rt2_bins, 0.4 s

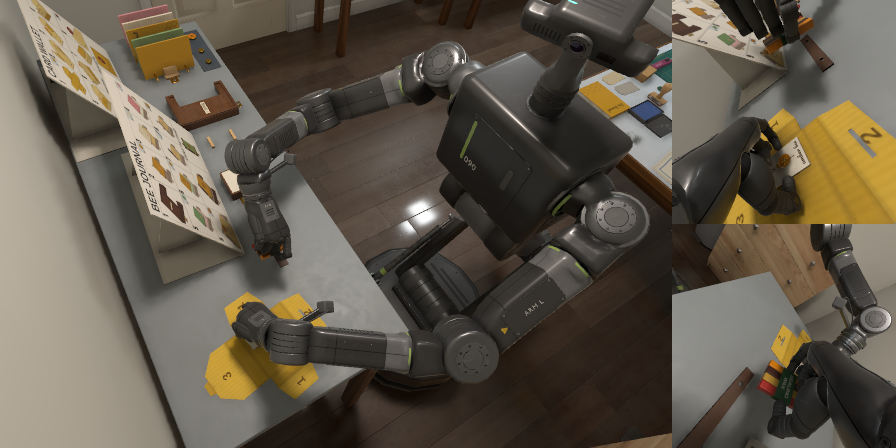R 506 -153 874, 25 4 -97, -15 99 0, 24, tips 16 20 107, 17 74 107, 6 45 63, -10 42 56, -22 42 51. L 599 -14 799, 9 1 -100, -18 98 -1, 24, tips 17 -20 107, 17 -73 108, 6 -45 63, -10 -43 56, -22 -41 51. Base. Camera 688 294 1738, -34 -42 -84, -85 51 9

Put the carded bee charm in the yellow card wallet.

0 128 128 128 128 128 128 230 128 128 128 128 128 128 128 128 128 128 128 128 128 128 128 128 128 128 128 128 128 176 127 138 130 127 120 130 128 128 128 128 128 128 128 128 128 128 128 128
